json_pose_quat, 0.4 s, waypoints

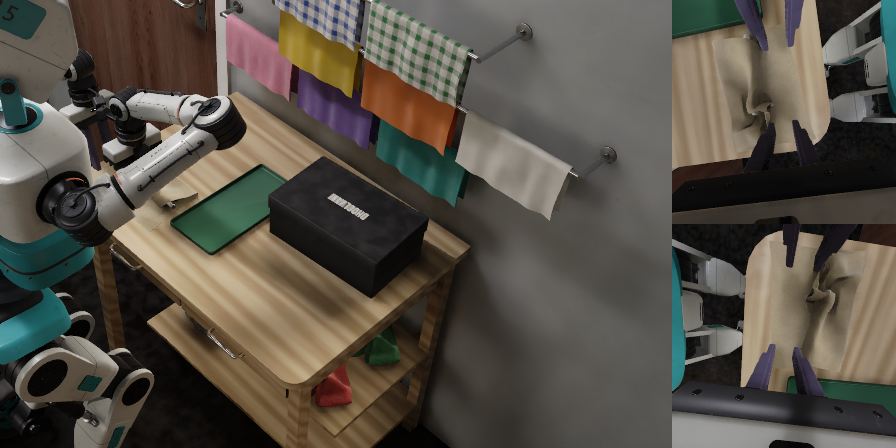R 308 -26 64, 0 0 -100, 100 -1 0, 32. L 319 127 59, 0 -20 -98, -100 0 0, 31. Base. Camera -542 -1353 1480, 55 46 -70, 69 -72 7
{"right": {"position": [0.308, -0.026, 0.064], "rotation": [0.000, 0.710, 0.704, -0.001], "gripper": 0.032}, "left": {"position": [0.319, 0.127, 0.059], "rotation": [0.069, 0.702, -0.705, 0.070], "gripper": 0.031}, "base": [0.000, 0.000, 0.000]}

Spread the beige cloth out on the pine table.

{"right": {"position": [0.308, -0.027, 0.064], "rotation": [0.000, 0.711, 0.704, -0.001]}, "left": {"position": [0.310, 0.117, 0.063], "rotation": [0.001, 0.704, -0.710, 0.001]}}
